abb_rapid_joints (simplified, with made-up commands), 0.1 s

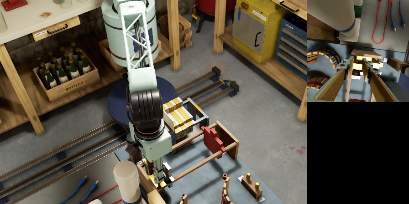R joints 24 61 52 0 67 66, 979 -429 172, 0 0 -100, -100 1 0, 29. Torso joints 153. Base. Camera 1597 -715 1227, -62 31 -72, 52 85 -8
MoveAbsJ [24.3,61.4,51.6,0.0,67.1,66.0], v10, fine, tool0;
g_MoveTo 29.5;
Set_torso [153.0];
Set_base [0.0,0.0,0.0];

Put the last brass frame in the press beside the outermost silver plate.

MoveAbsJ [24.3,61.4,51.6,0.0,67.0,66.0], v10, fine, tool0;
g_MoveTo 18.3;
Set_base [0.0,-0.2,0.0];
